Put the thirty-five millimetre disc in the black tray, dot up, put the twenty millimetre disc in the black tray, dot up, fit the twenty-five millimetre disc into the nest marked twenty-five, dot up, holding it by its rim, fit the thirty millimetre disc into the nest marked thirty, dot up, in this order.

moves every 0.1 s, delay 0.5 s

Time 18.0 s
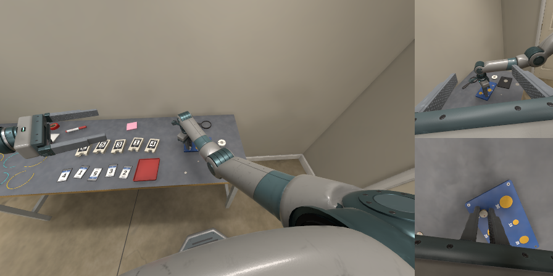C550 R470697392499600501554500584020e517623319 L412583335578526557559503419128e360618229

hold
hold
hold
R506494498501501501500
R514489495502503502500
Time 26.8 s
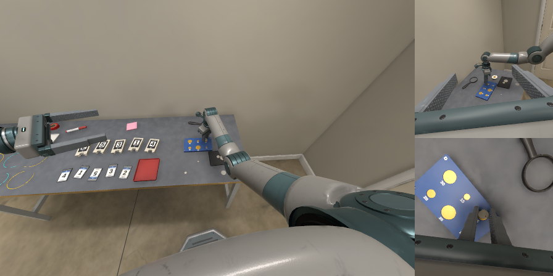C550 R497696409487598512569500572024e535630320 L412583335578526557559503419128e360618229

hold
R502499499
R502499499500500500510
R502499499500500500509
hold
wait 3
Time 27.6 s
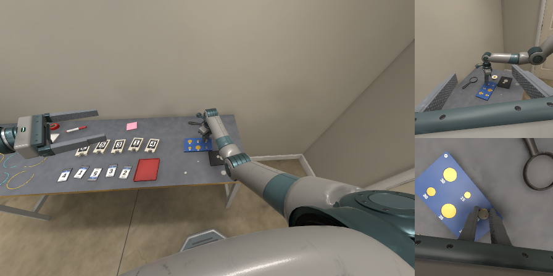C550 R498696409487598512570500572024e535631320 L412583335578526557559503419128e360618229

R502491497
R504483493501500501500
R510479480e511517483
R517481464502501502500e517529468
R523488450502501502500e522538455
R526495440502501502506e523540445
R528500435502501502500e524539441
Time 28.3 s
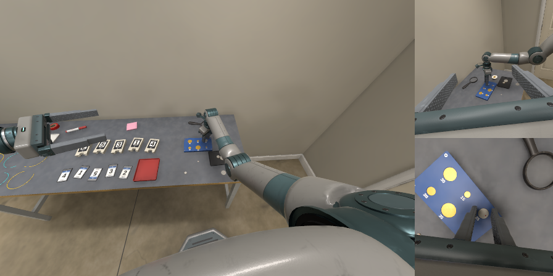C550 R498695408487598513569500572033e536631319 L412583335578526557559503419128e360618229

R530502433502501502500
R530502433501501502500
R530502432501501503500
R530502432501501503500e525522436
R530503433e526519435
